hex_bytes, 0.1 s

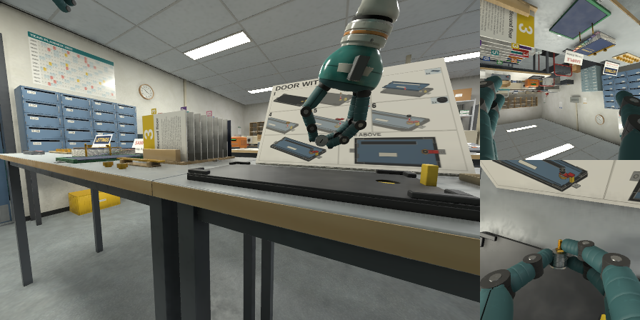R 162 -14 334, -16 91 38, 94 26 -21, 11, tips 0 -16 145, 12 9 146, -12 15 146. L -403 -275 338, -9 50 86, -100 -8 -6, 126, tips 0 75 145, 12 -74 147, -12 -74 147. Base. Camera 60, 0 9 100, 100 0 0

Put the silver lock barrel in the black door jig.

7E17B97F4844899711FFF800800800800800800800800800800800800800800800000800800800800800800800800800800800800
